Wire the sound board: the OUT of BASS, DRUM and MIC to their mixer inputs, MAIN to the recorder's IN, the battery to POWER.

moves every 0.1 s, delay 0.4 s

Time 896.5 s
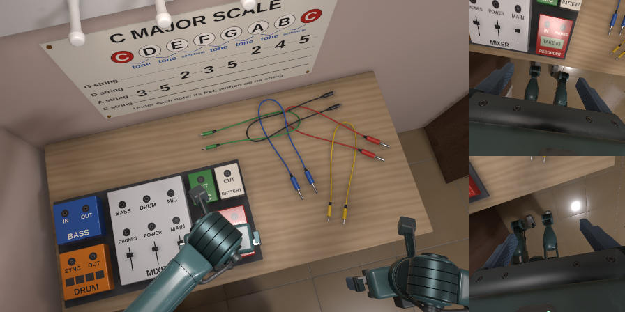C574 R569702245500600501598500517110e641659224 L492699259500600500598500518110e446642200

hold
B503503501
B512509505
B523517510
B532525514
B537528516
B536527515
B530523513
B521517509
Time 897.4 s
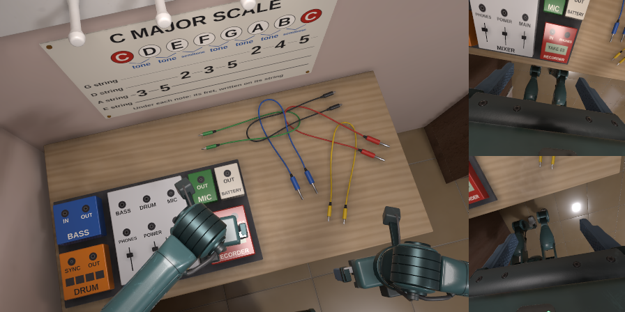C574 R561702252500600501598500519110e635659230 L484698264499600500598501520110e440642203

B509507504
hold
hold
hold
hold
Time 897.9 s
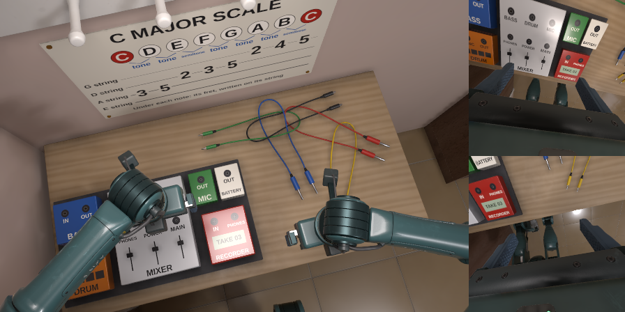C574 R540702266500600501597500524110e614659249 L462699275500600499597500525110e421642212

hold
hold
R500498503499499500460 L501495498
R499496507497498499460 L502489496
R499496515495498498460 L505481490
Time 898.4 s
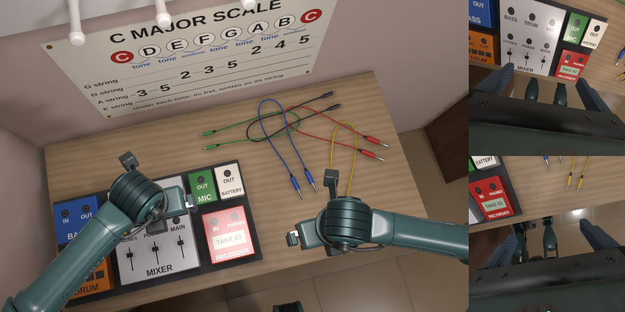C574 R541702266500600501597500524110e614659249 L463699274500600500597500525110e421642212

R498498523493497497460 L508473484
R497503531492496497460 L511469476
R496509537492496497460 L514468470e502482482
R496516538493496498460 L516469466e503481480
R496523537494496498468 L517471464e502483481
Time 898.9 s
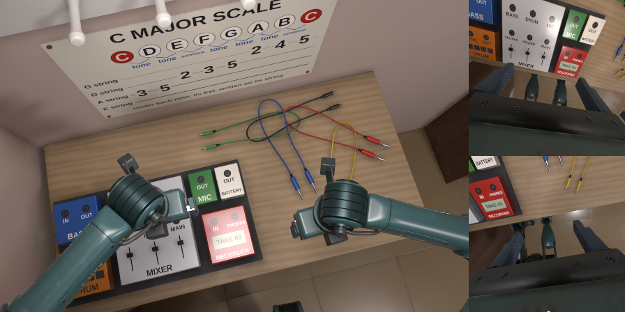C574 R541701271502600495596499527084e611659251 L465692271500600500597500525110e421640211

R497530534495497498500 L516476467e502486484
R497535530495497498500 L514481471
R497540525496498499500 L510487479
R497542519497498499500 L506492487
R499545514497498499500 L503497494
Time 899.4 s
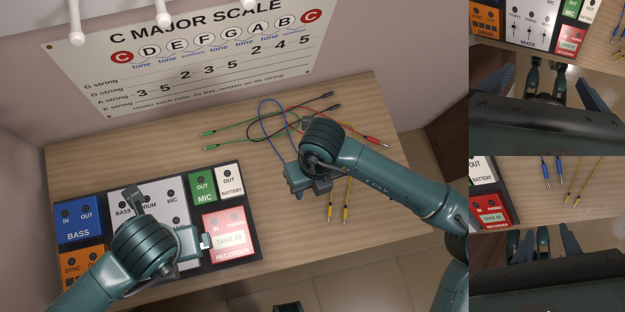C574 R539709290508598481594499534039e598663259 L473675254500600500597500525110e421631201

R499545511497498499500e487520505
R499541508e489516504
R499534504499499500500
R500524502
R500515501
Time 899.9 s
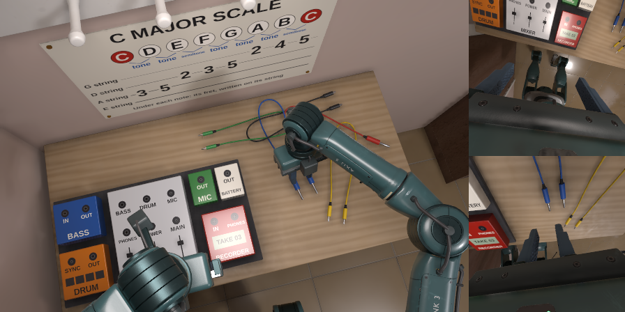C574 R538731301511596473593500538030e587674265 L477670246500600500597500525110e422627196

R500507501
R500502500
hold
hold
R501503499
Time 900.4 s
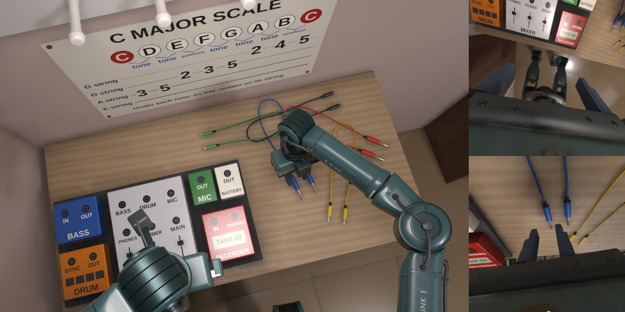C574 R537746303512595471592500539030e583682266 L477670246500600500597500525110e422627196

R502507499
R504514498
R504518497
R503519498
R502518499
R501515499
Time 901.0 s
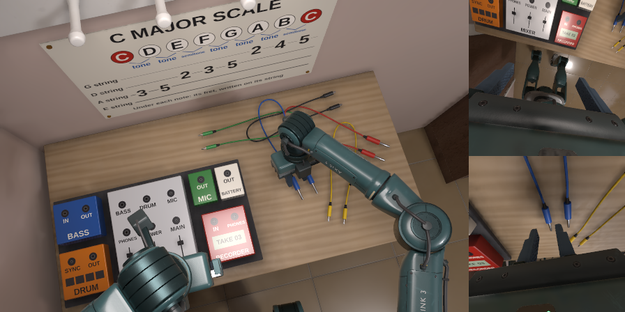C574 R538748303512595472592500539030e584683266 L477670246500600500597500525110e422627196

R500511499
R500507500
R500504500
hold
hold
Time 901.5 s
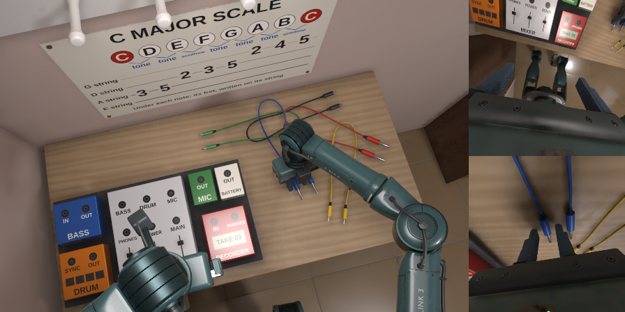C574 R539758302512595471592500539030e585687266 L477670246500600500597500525110e422627196

hold
R500500500500500500470
hold
hold
hold
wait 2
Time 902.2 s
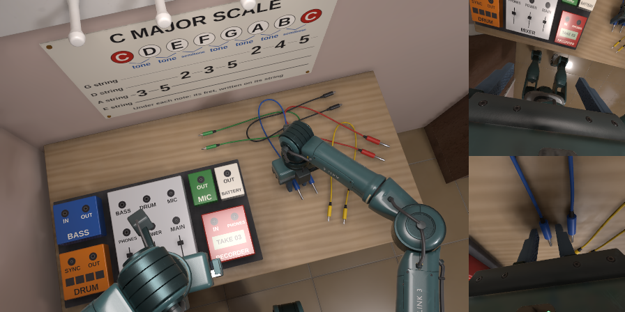C574 R539759302512595472592500539029e584688266 L477670246500600500597500525110e422627196

hold
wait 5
R500498498500502500500
R500495494500505500500
R500493489500510500500
R501493484500516500500
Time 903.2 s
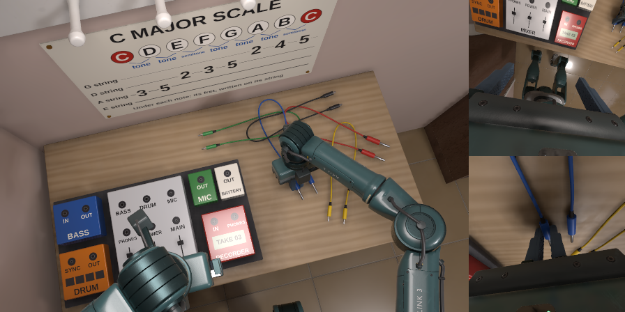C574 R539759302512595472592500539013e584688266 L477670246500600500597500525110e422627196

R502495479500520500500
R502497476499522500500
R501499475499523500500
R501501476499523500500e523496492
R501504479500521500500
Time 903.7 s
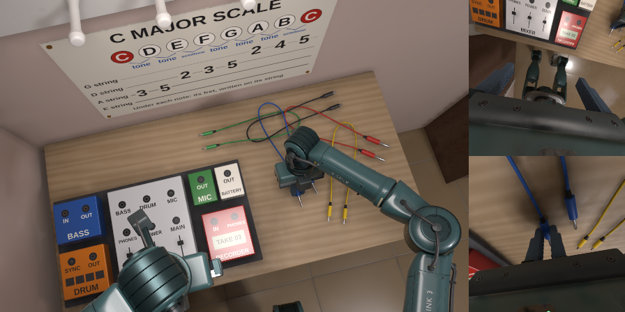C574 R539756296506595470598500521013e590687265 L477670246500600500597500525110e422627196

R501506482500518500500
R501506487499513500500
R501505493499507500500
R500503497500503500500
R500501499
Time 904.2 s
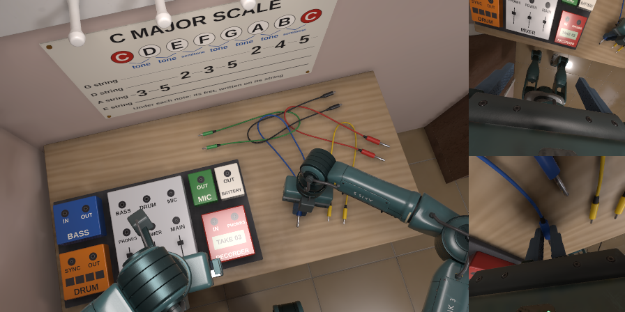C574 R540757283493595470598500480013e603685260 L477670246500600500597500525110e422627196

hold
hold
R500500500500500499514
hold
R500500500500500500500
hold
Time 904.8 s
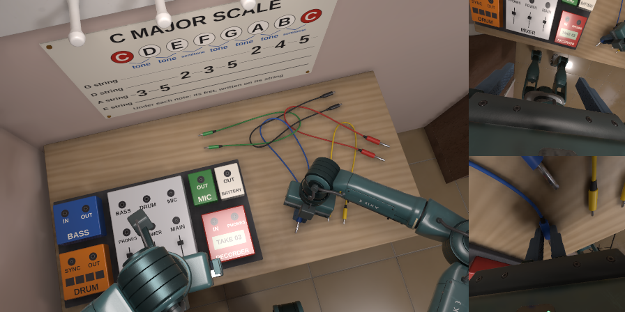C574 R540759281490595471595500470013e607686258 L477670246500600500597500525110e422627196

hold
hold
hold
R500499500498500501500
R500498500495500502500
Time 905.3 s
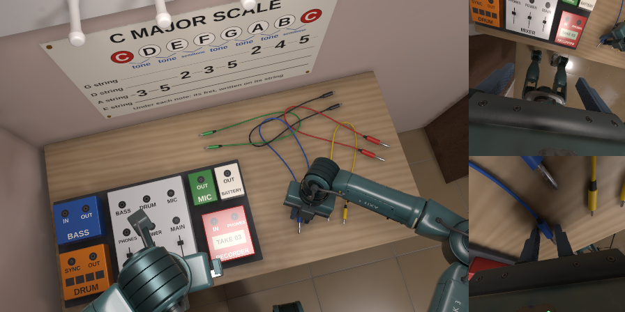C574 R540759281491595471595500470027e607686258 L477670246500600500597500525110e422627196

R500497501488500504500
R500496501482500506500
R500497501478500507500
R500498502477500507500
R500500502483500506500
R500502501490500504500
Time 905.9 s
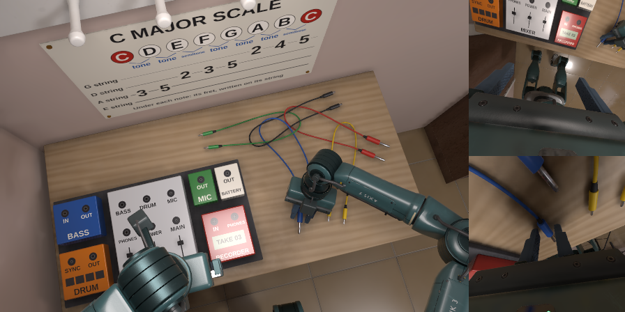C574 R540758281486590458595500470027e606688259 L477670246500600500597500525110e422627196

R500504500495500501500
R500504500
hold
hold
R501501500500500500473
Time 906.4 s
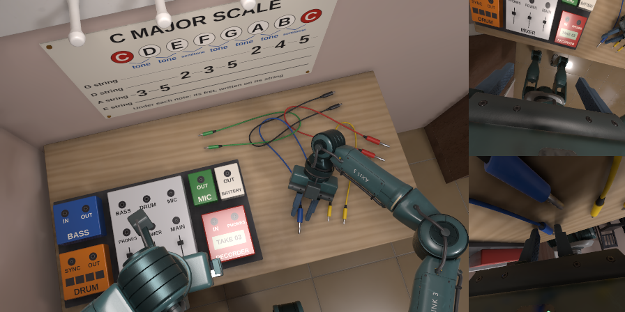C574 R541758281478571433595501469027e597696262 L477670246500600500597500525110e422627196

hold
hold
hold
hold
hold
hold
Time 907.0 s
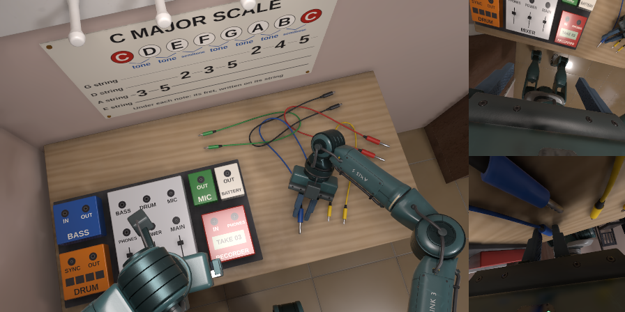C574 R541758281478570432595500470015e597697262 L477670246500600500597500525110e422627196

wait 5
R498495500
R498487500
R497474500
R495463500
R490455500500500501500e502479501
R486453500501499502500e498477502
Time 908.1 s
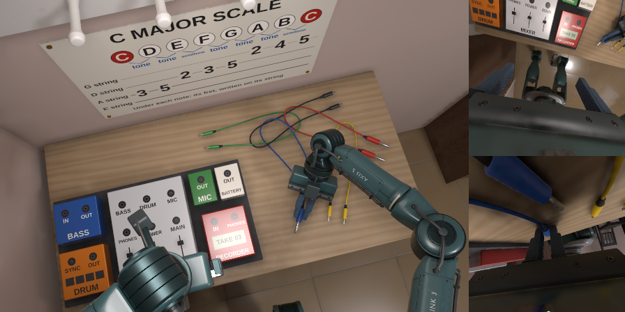C574 R540757281479570432595500470013e597696262 L477670246500600500597500525110e422627196

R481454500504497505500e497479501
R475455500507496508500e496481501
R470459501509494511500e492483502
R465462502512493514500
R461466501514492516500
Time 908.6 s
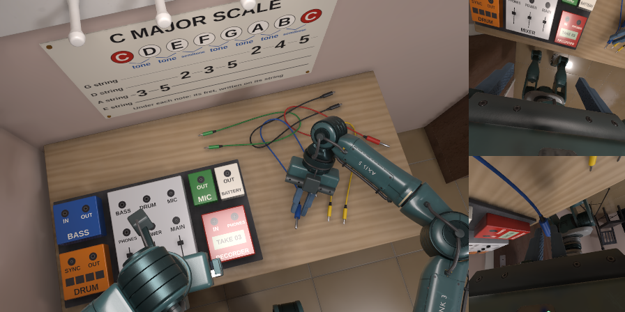C574 R535735281477571434595503470013e598687262 L477670246500600500597500525110e422628196

R458470501515491516500
R455474502516490515500
R452478502517490515500
R451482502518490514500e477490503
R450485502519490513500e474491503
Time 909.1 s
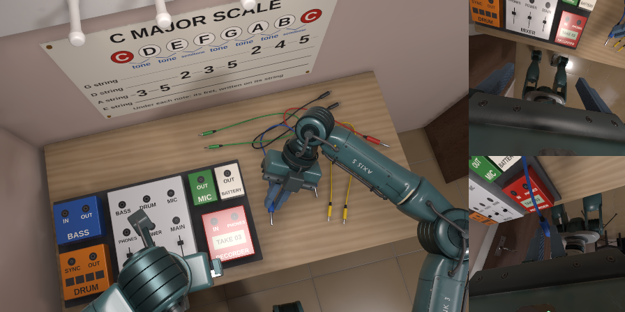C574 R516714282467578446594531487012e594678263 L477670246500600500597500525110e422627196

R448489503519490513500e470493503
R447494503519489512500e470495501 L500500500
R447498503520489511500
R447501502522490510500
R447505502523489509500
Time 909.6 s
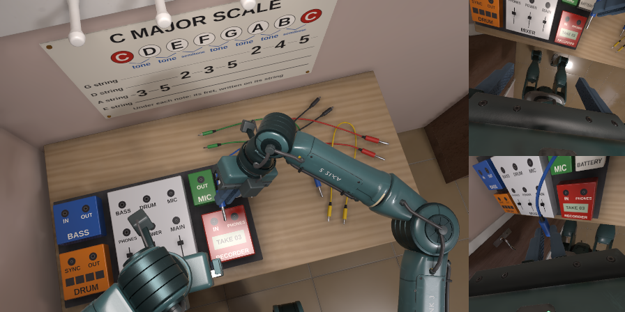C574 R489703283455582466582554520012e580673266 L477670246500600500597500525110e422627196

R448509503523489508500
R451514504524489507500
R454519504524489506500
R458523503525489505500
R464527504525490504500
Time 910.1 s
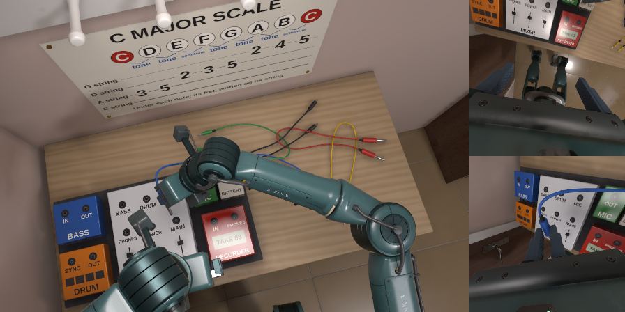C574 R460703284444582488563551559012e562671265 L477670246500600500597500525110e422627196

R470529504524490503500
R476531504522491502500e484508495
R483530503517494501500
R490527502511496500500
R495522501506498500500
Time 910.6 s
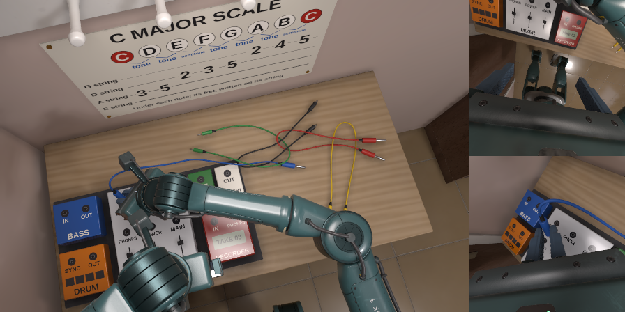C574 R436714286437576512543522588012e546675262 L477670246500600500597500525110e422627196

R497517501
R498511500
R499507500
R500503500
hold
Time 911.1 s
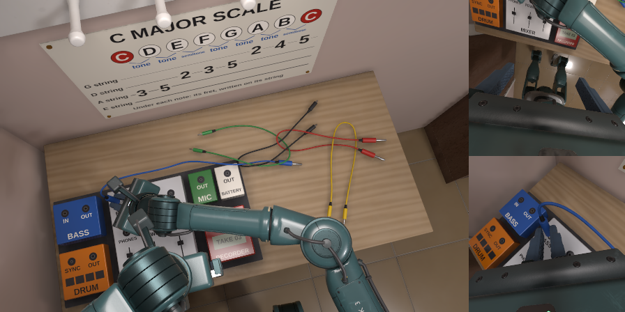C574 R429728287434571524534500594012e539680260 L477670246500600500597500525110e422627196

hold
R500503501500500497500
R500505502499500494500
R499506501499500495500
R499507500499500497500
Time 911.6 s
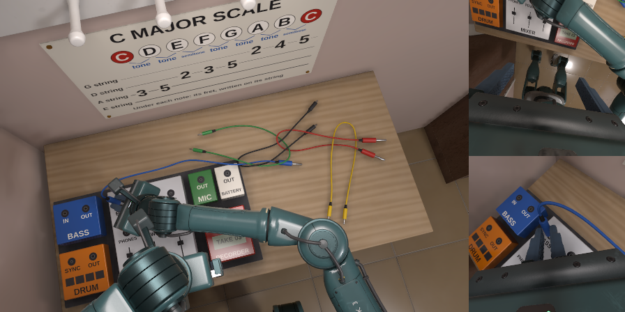C574 R429731287434571524534501594012e538682260 L477670246500600500597500525110e422627196

R500508500
R500508500
R500507500
R501507500
hold
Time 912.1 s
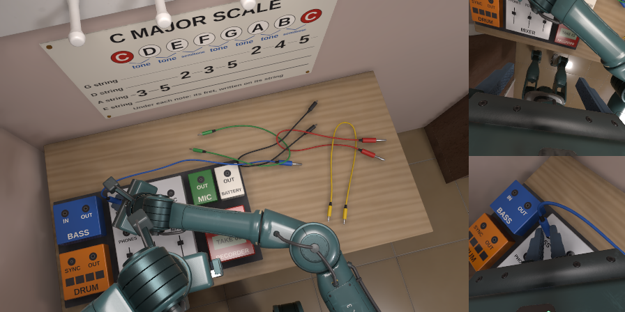C574 R428734287439576523535500594012e535683258 L477670246500600500597500525110e422627196

hold
hold
hold
R500500500
hold
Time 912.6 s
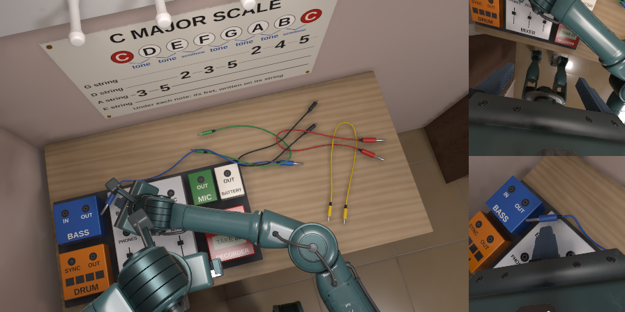C574 R428737287439576523534500594000e535685258 L477670246500600500597500525110e422627196

R500499500499501500530
R501497500497504500500
R501493500494508500500
R501488500491512501500
R502484501488516501500
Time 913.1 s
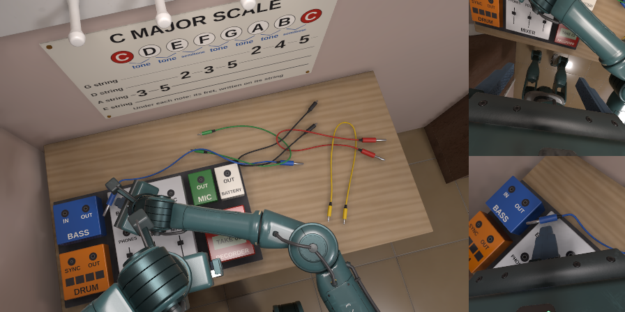C574 R428737287439576523535500594000e535685258 L477670246500600500597500525110e422627196

R504483501485520501500
R505482501484522501500
R507482501484522501500
R508483502484522501500
R509484503485523500500
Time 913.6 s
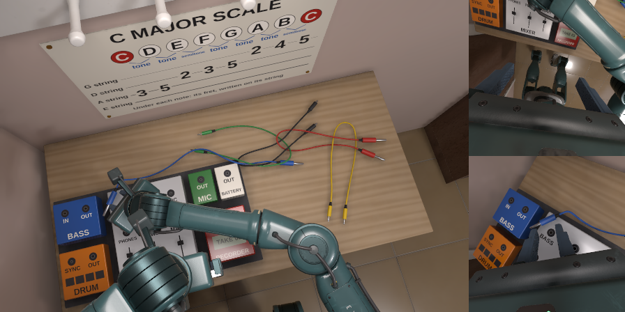C574 R430731288443579523554515582030e534681257 L477670246500600500597500525110e422627196

R509484503486523500500
R510485503486524501500
R512486504486524501500
R513487505487524500500
R513487505488524500500
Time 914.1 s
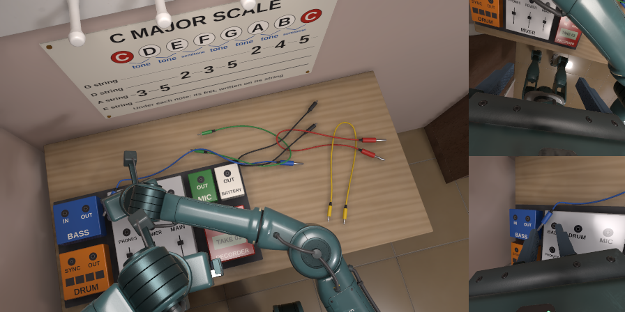C574 R434721289451585521582536544030e533675256 L477670246500600500597500525110e422627196

R513488504488524500500
R515488505488525500500
R516489505488525500500
R516491505489525500500
R516491505490525500500
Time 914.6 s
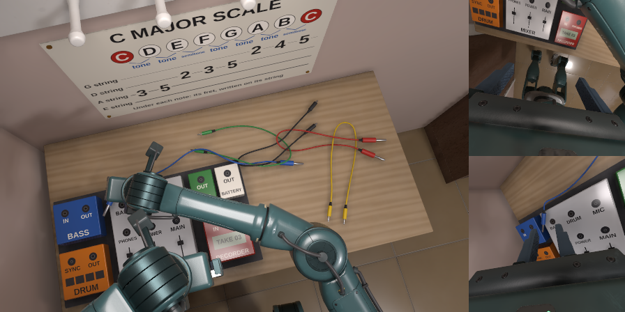C574 R440714291460589520590542493030e534670256 L477670246500600500597500525110e422627196

R517492506491525499500
R518492506491526499500
R519493506491526500500
R519494506491526500500
R520495506492526499500
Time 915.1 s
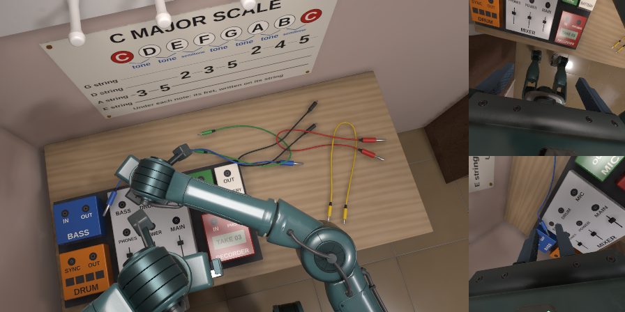C574 R449708293469593518574536444030e536665256 L477670246500600500597500525110e422627196

R520495507493526499500
R520496507493526499500
R521496507493527499500
R521497507494527498500
R520498506495527498500
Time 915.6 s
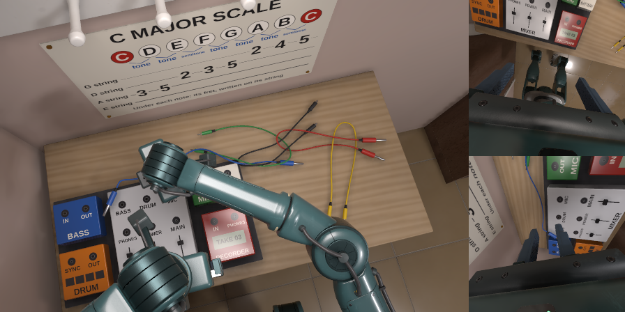C574 R460704297478596516537524410030e540662257 L477670246500600500597500525110e422627196

R521499507495527499500
R521499507496527499500
R521500507496527498500
R521501507496527498500
R521502507497527498500
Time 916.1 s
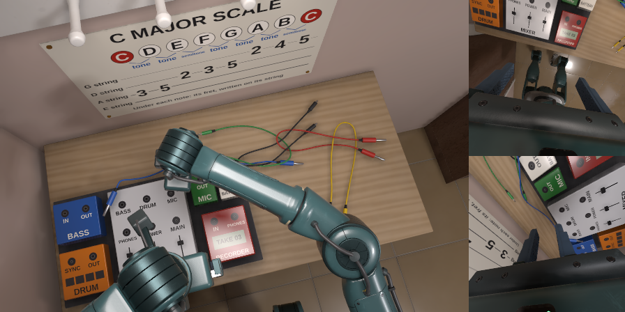C574 R471703301487598514487512402030e544660257 L477670246500600500597500525110e422627196

R521502507498527498500
R521502507498528497500e506496499
R521503506499527497500e505495500
R520504506499527497500
R520506507500527498500
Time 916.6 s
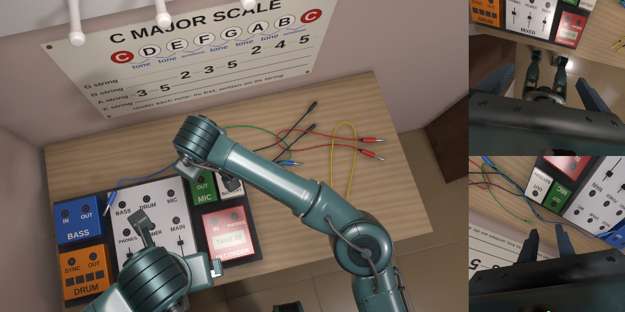C574 R483703305496599511440507420030e548658259 L477670246500600500597500525110e422627196

R520507507500527498500
R520506506501527497500
R519507506501527497500
R519508506502527497500
R518509506502527496500
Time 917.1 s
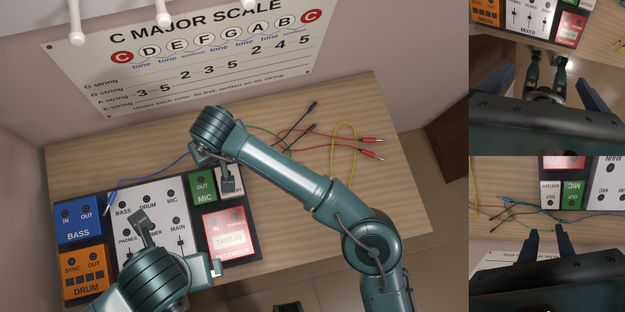C574 R495706308506599510408509462030e552657259 L477670246500600500597500525110e422627196

R518509506503527496500
R517510505503527497500
R517511505504527497500
R516512505504527496500
R515512505505527496500
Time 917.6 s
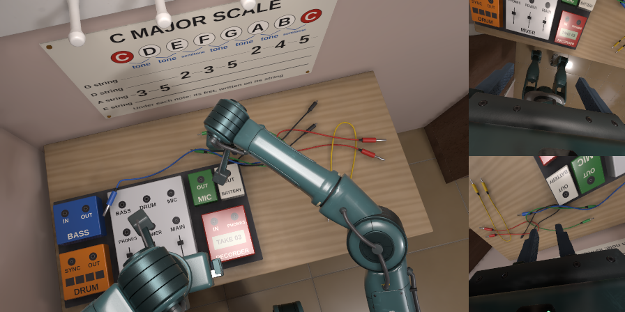C574 R505710312516598507402515513030e555658260 L477670246500600500597500525110e422627196

R514513504506527496500
R514514504506527496500
R513515504506526496500
R511515504507526495500
R510515504507526495500
